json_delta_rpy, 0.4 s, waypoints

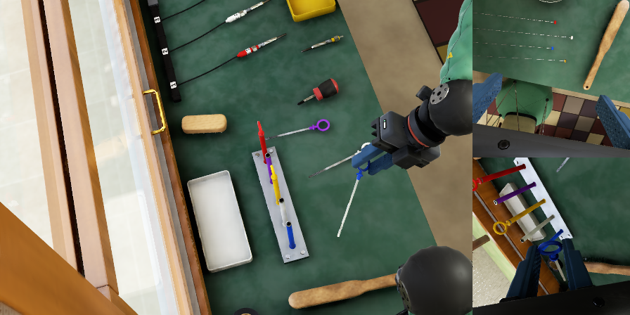R 646 -414 188, 64 -10 -76, -71 30 -64, 27. L 678 -101 303, 0 0 -100, 0 -100 0, 110. Camera 856 86 1311, 0 -46 -89, -96 24 -13

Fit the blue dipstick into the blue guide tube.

{"right": {"position": {"x": 64.2, "y": 26.1, "z": 68.1}, "rotation": {"roll": -31.5, "pitch": 3.2, "yaw": 34.3}, "grip": 0.00}, "left": {"position": {"x": 0.2, "y": 0.0, "z": -0.1}}}
